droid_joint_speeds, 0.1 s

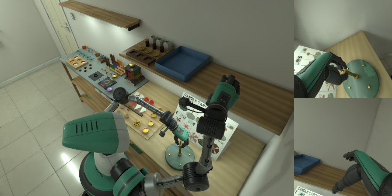R joints 127 39 -19 74 62 -96 25, 465 -303 676, 63 44 -64, 73 -5 68, 96, tips 15 -12 123, 21 106 124, 4 106 125, -13 107 122, -28 104 102. L joints 125 10 -101 92 108 -47 12, 440 -178 158, -3 -1 -100, -35 94 0, 12, tips 16 -32 124, 24 -59 126, 6 -58 125, -10 -43 56, -22 -42 51. Torso joints 195. Base. Camera -23 -514 1133, 43 58 -70, 75 -66 -9

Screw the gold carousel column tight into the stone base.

[-0.01, 0.00, 0.00, 0.01, 0.00, 0.00, 0.00, 0.00, 0.000, 0.000, 0.000, 0.000, 0.000, 0.000, 0.000, 0.000, 0.000, 0.000, 0.000, 0.000, 0.000, 0.000, 0.000, 0.84, -0.46, -0.51, 0.25, -0.60, -0.11, 2.61, 0.89, 0.000, 0.000, 0.000, 0.000, 0.000, 0.000, 0.000, 0.000, 0.000, 0.000, 0.000, 0.000, 0.000, 0.000, 0.000, 0.002, 0.000, 0.000, 0.00]
